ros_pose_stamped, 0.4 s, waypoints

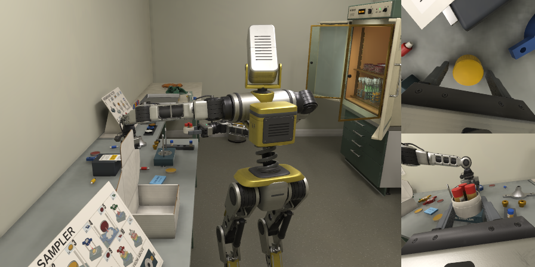R 440 241 137, -8 100 0, 100 8 0, 57. L 421 562 23, 0 0 -100, 88 48 0, 86. Base. Camera -1305 648 687, 92 -25 -30, -27 -96 -1
right_pose: {position: {x: 0.4401, y: 0.2411, z: 0.1375}, orientation: {x: -0.478, y: -0.521, z: -0.479, w: 0.520}}
right_gripper: {position: 0.0568}
left_pose: {position: {x: 0.4211, y: 0.5624, z: 0.0225}, orientation: {x: 0.511, y: 0.860, z: 0.000, w: 0.001}}
left_gripper: {position: 0.0864}
base: {forward: 0.0000, left: 0.0000, turn_left: 0.000}

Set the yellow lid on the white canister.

right_pose: {position: {x: 0.4400, y: 0.2411, z: 0.1376}, orientation: {x: -0.477, y: -0.521, z: -0.479, w: 0.521}}
right_gripper: {position: 0.0468}
left_pose: {position: {x: 0.4211, y: 0.5625, z: 0.0231}, orientation: {x: 0.507, y: 0.862, z: 0.000, w: 0.001}}
left_gripper: {position: 0.0504}
base: {forward: 0.0001, left: -0.0001, turn_left: 0.000}
